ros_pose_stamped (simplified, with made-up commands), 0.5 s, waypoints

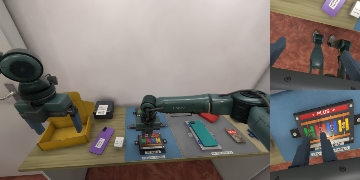R 449 -82 59, 1 -1 -100, 0 -100 1, 21. L 352 222 258, 0 0 -100, 0 -100 0, 110. Base. Camera 119 -5 538, 85 -5 -52, -6 -100 0
right_pose: {position: {x: 0.4491, y: -0.0820, z: 0.0593}, orientation: {x: 1.000, y: 0.001, z: 0.005, w: 0.004}}
right_gripper: {position: 0.0210}
left_pose: {position: {x: 0.3523, y: 0.2222, z: 0.2582}, orientation: {x: 1.000, y: 0.000, z: 0.000, w: 0.000}}
left_gripper: {position: 0.1100}
base: {forward: 0.0000, left: 0.0000, turn_left: 0.000}

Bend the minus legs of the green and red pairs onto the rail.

right_pose: {position: {x: 0.4250, y: -0.0826, z: 0.0464}, orientation: {x: 1.000, y: 0.001, z: 0.003, w: 0.004}}
left_pose: {position: {x: 0.3523, y: 0.2223, z: 0.2581}, orientation: {x: 1.000, y: 0.000, z: 0.000, w: 0.000}}
base: {forward: -0.0001, left: -0.0001, turn_left: 0.000}
